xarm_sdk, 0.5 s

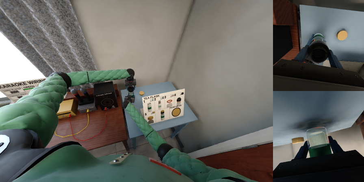R 784 200 801, 88 1 -47, -1 100 0, 64. L 782 200 929, 0 0 -100, 29 -96 0, 64. Base. Camera 140 20 1656, 65 12 -75, 18 -98 0
right.set_servo_cartesian([783.8, 199.6, 800.6, 179.9, 61.9, -179.4])
right.set_gripper_position(491)
left.set_servo_cartesian([782.4, 199.6, 928.8, 180.0, -0.2, 17.0])
left.set_gripper_position(496)
base.move(0.0, 0.0, 0.0)

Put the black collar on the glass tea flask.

right.set_servo_cartesian([783.7, 199.8, 800.1, 179.9, 61.8, -179.2])
right.set_gripper_position(400)
left.set_servo_cartesian([782.8, 200.0, 927.0, 180.6, -0.1, -37.3])
left.set_gripper_position(450)
